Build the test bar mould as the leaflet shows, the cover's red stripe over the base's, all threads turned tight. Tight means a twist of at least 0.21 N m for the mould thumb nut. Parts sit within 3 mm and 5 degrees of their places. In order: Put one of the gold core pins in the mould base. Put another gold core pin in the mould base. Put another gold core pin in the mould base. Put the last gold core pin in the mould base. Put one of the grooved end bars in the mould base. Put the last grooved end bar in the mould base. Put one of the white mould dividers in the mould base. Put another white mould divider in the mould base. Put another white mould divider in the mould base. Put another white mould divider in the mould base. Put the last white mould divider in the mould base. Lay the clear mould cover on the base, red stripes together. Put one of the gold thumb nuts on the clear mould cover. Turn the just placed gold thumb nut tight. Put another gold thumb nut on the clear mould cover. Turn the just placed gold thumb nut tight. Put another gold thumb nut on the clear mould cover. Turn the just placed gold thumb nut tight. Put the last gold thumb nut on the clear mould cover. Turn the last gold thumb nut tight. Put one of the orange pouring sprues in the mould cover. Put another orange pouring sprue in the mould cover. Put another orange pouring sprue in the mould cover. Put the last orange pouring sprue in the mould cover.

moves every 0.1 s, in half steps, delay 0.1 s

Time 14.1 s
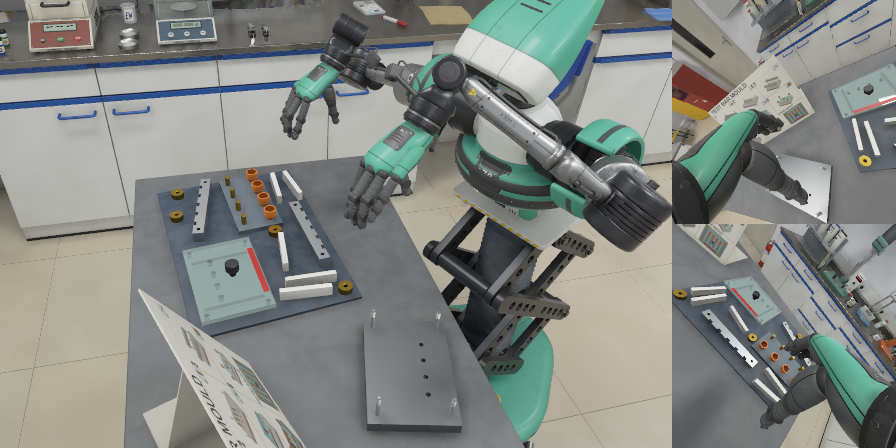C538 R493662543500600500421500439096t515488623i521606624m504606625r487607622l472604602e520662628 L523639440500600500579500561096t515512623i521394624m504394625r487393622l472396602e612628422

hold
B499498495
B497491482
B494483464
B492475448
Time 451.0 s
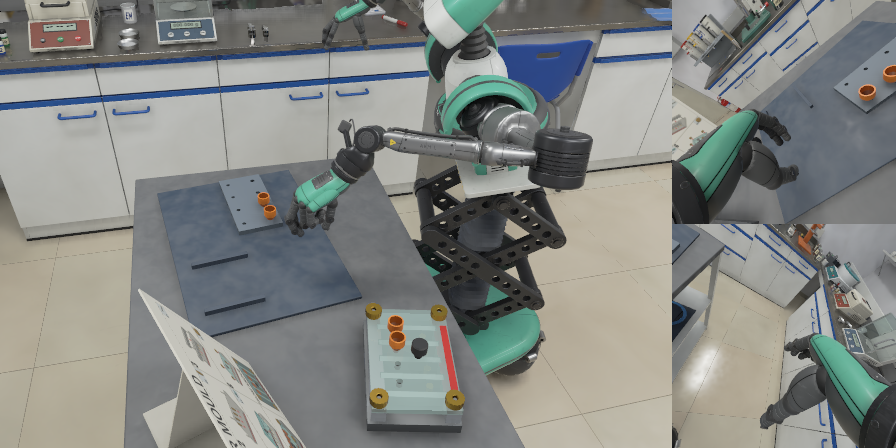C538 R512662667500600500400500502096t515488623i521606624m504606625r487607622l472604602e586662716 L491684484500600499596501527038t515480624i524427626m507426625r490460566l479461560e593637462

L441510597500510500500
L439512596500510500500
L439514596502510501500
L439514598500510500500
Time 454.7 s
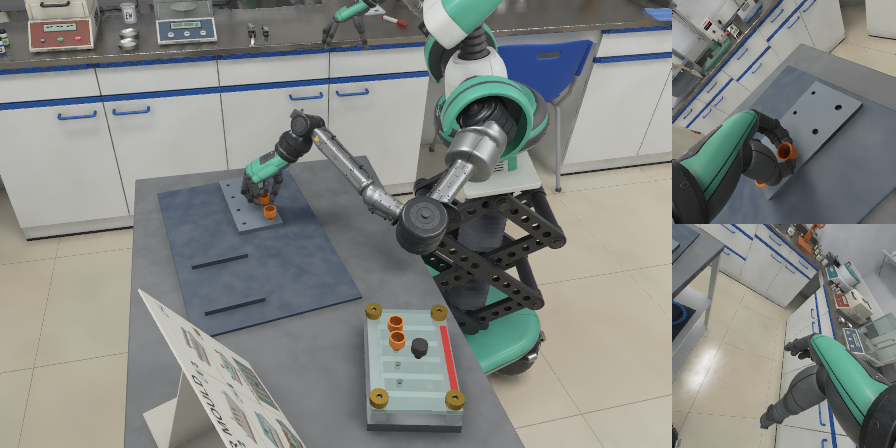C538 R512662667500600500400500502096t515488623i521606624m504606625r487607622l472604602e586662716 L464703530500600499599500511019t515471624i524436625m506437625r490460561l479460555e548680478

Lt501487496i498508498m500506498r500499497l500500498
Lt502488497i499508498l502502502
hold
Lm500505498
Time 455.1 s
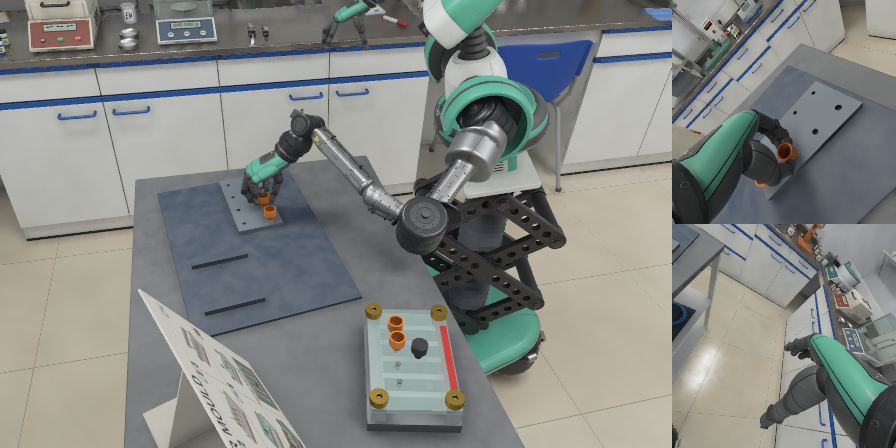C538 R512662667500600500400500502096t515488623i521606624m504606625r487607622l472604602e586662716 L464703530500600499599500511019t515471624i524436625m506438625r490459559l480462555e548680478

Lt501487496l501502503
hold
Ll501501502
hold
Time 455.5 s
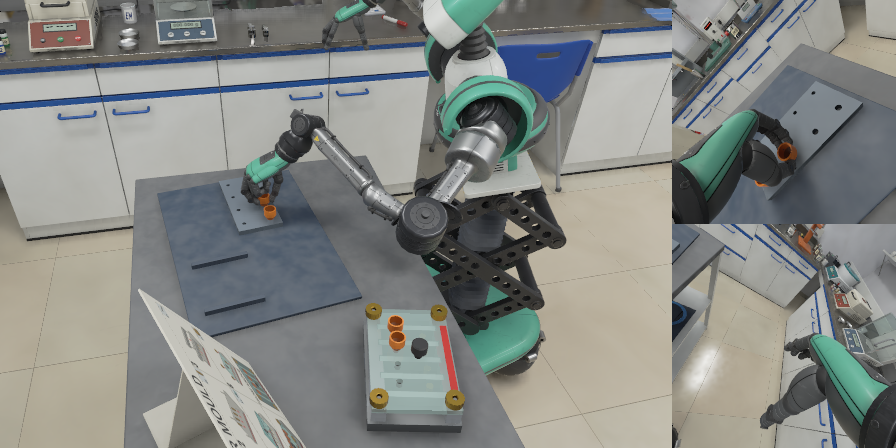C538 R512662667500600500400500502096t515488623i521606624m504606625r487607622l472604602e586662716 L464703530500600499599500511019t515471624i524436625m506437625r490459558l480464558e548680478

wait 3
L502480501
L503462499
L512448483500502500500
L522448464500504500500
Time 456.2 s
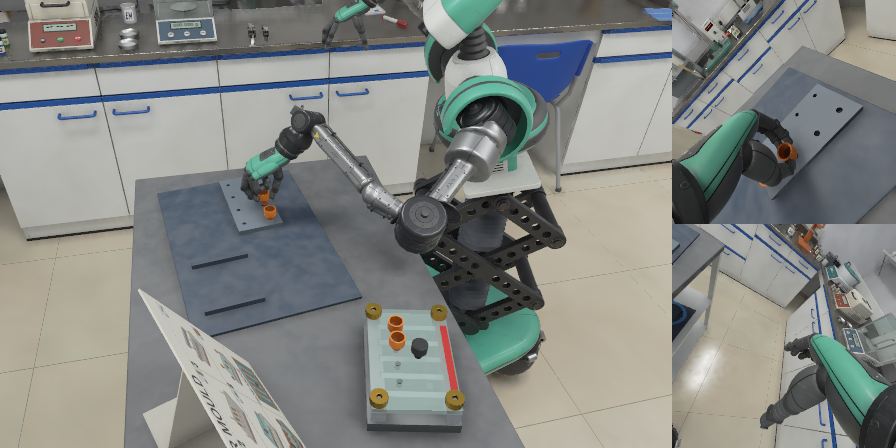C538 R512662667500600500400500502096t515488623i521606624m504606625r487607622l472604602e586662716 L464699530500600499599500511019t515471624i524436625m506437625r490459558l481464558e547680478

L536454437500506500500
L547466416501508498500
L554476405501508498500
L556480404500508500500
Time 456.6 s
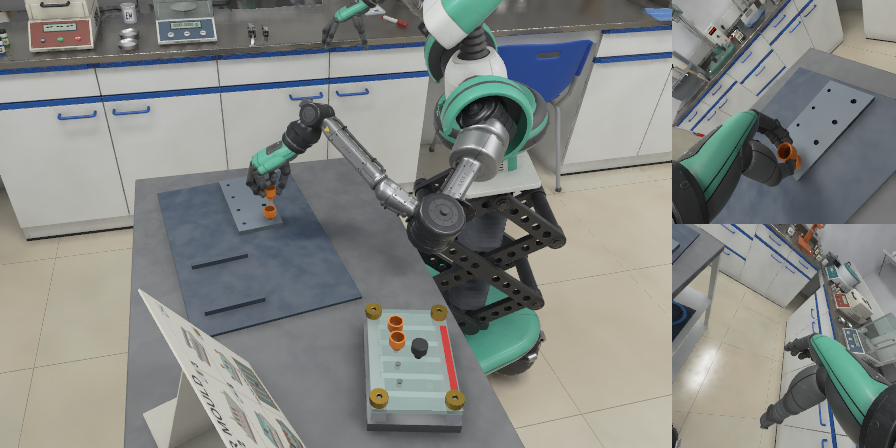C538 R512662667500600500400500502096t515488623i521606624m504606625r487607622l472604602e586663716 L471690516500600499600500506019t515471624i524436625m506437625r490459558l481464558e561670467

L556482404500508500500
L555482406500510500500e627350472
L555482406501510498500e618344498
L555482402503506499500e606372517
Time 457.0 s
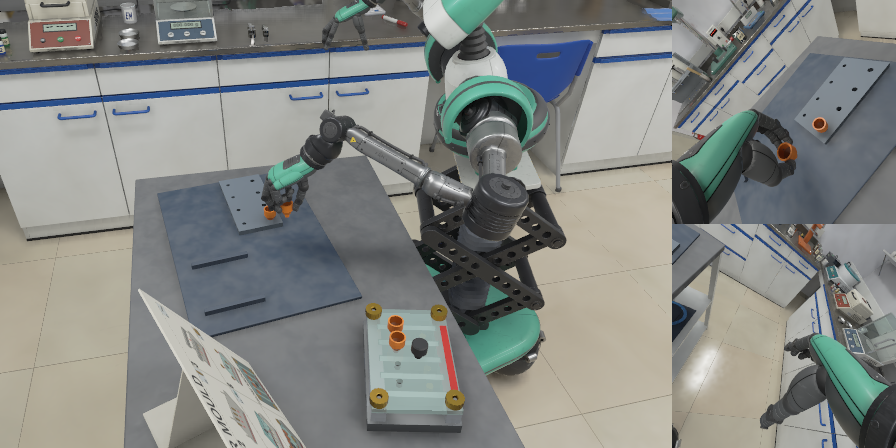C538 R512662667500600500400500502096t515488623i521606624m504606625r487607622l472604602e586663716 L482687497500600499600500500019t515471624i524436625m506437625r490459558l481464558e586643460

L555484402502506501500e591412526
L556484400502506501500
L557488403500508500500
L555488402500508500500
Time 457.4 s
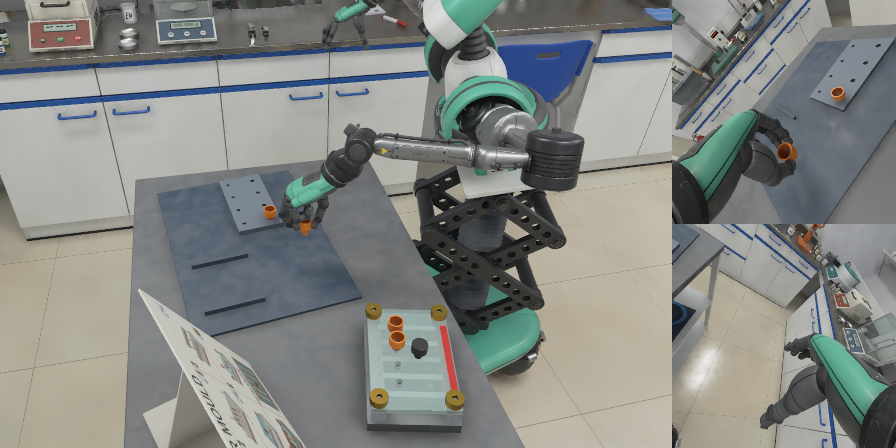C538 R512662667500600500400500502096t515488623i521606624m504606625r487607622l472604602e586663716 L493684478500600500600500495019t515471624i524436625m506437625r490459558l481464558e602630465

L556490404500508500500
L556492404501508498500
L556492404499510497500
L556492404499510497500
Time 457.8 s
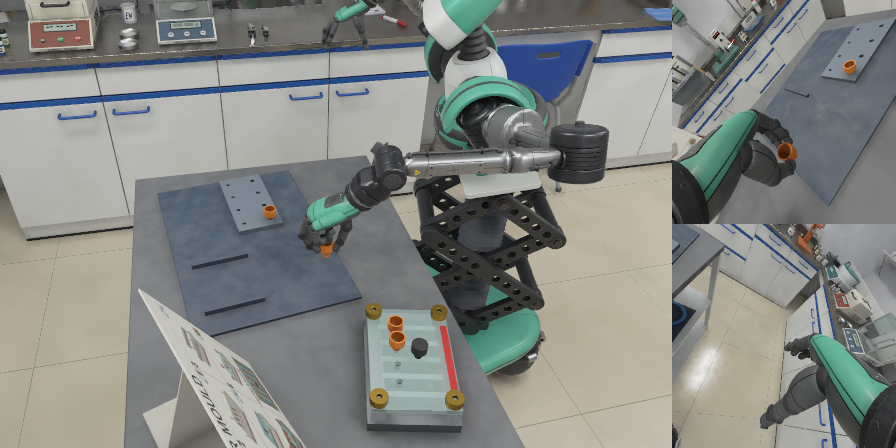C538 R512662667500600500400500502096t515488623i521606624m504606625r487607622l472604602e586663716 L503682461499600501600501490019t515471624i524436625m506437625r490459558l481464558e610631467

L557492403498508499500
L557494403500508500500
L554496404500508500500
L554498404501508498500
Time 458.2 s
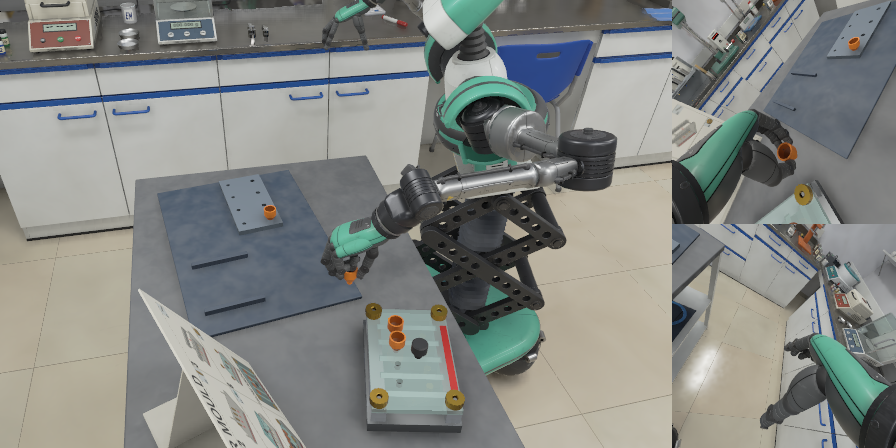C538 R512662667500600500400500502096t515488623i521606624m504606625r487607622l472604602e586663716 L514680441500600501599500484019t515471624i524436625m506437625r490459558l481464558e614634467

L556498404499508497500
L556500404498510499500
L555504406498508499500
L551510411500508500500
